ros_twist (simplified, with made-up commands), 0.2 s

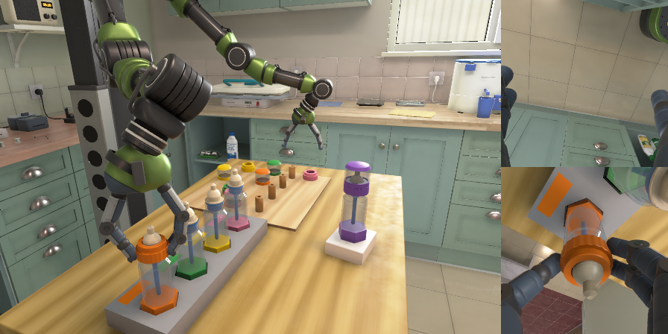R 489 -721 992, 13 -15 -98, 82 57 2, 38, tips 0 -27 145, 12 28 146, -12 28 146. L 601 220 896, 0 0 -100, -100 0 0, 126, tips 0 75 145, 12 -74 147, -12 -74 147. Base. Camera 748 -1087 1262, -26 91 -33, 96 26 -2

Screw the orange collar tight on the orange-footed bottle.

right_twist: {linear: {x: 0.000, y: 0.000, z: 0.000}, angular: {x: 0.00, y: 0.00, z: -0.21}}
right_gripper: {position: 0.023}
right_thumb: {thumb_x: 0.000, thumb_y: 0.000, thumb_z: 0.000}
right_index: {index_x: 0.000, index_y: 0.000, index_z: 0.000}
right_middle: {middle_x: 0.000, middle_y: 0.000, middle_z: 0.000}
left_twist: {linear: {x: 0.000, y: 0.000, z: 0.000}, angular: {x: 0.00, y: 0.00, z: 0.00}}
left_gripper: {position: 0.126}
left_thumb: {thumb_x: 0.000, thumb_y: 0.000, thumb_z: 0.000}
left_index: {index_x: 0.000, index_y: 0.000, index_z: 0.000}
left_middle: {middle_x: 0.000, middle_y: 0.000, middle_z: 0.000}
cmd_vel: {linear: {x: 0.000, y: 0.000}, angular: {z: 0.00}}
